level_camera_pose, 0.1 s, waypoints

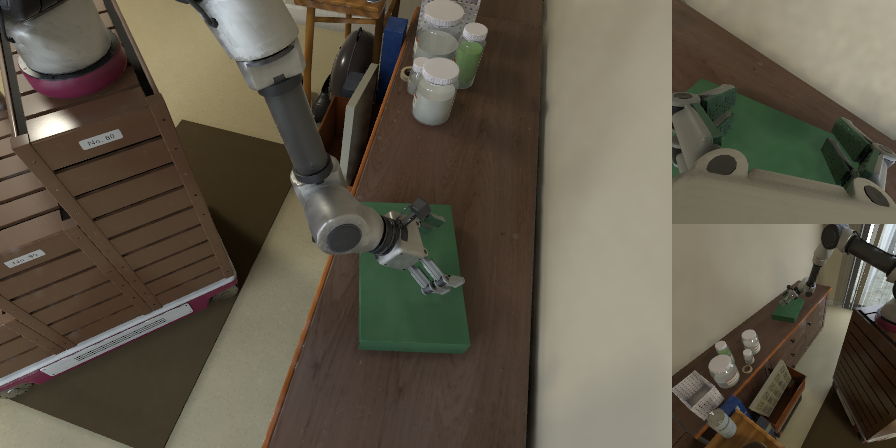R 205 675 387, 81 58 10, 12 0 -99, 112. Camera 1386, 1 83 56, 100 -1 0
R551669347581558510512500401112

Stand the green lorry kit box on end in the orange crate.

R553671347581558511514500401112
